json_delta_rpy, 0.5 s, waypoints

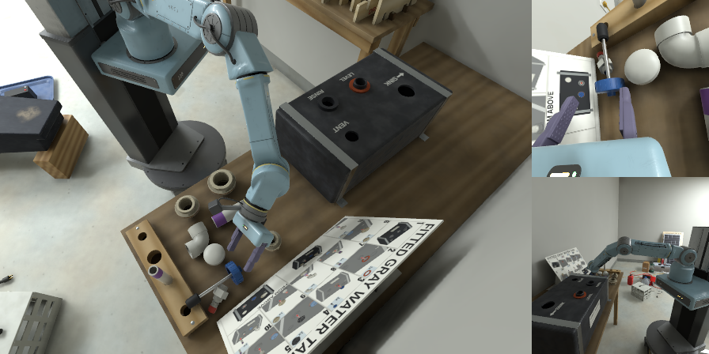R 581 -490 65, -18 -79 -58, -81 45 -37, 64. Camera 732 -649 729, -20 47 -86, 93 37 -1

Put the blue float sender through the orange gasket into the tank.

{"arm": {"position": {"x": 0.1, "y": -28.8, "z": -44.7}, "rotation": {"roll": 5.7, "pitch": 1.4, "yaw": 0.8}}}
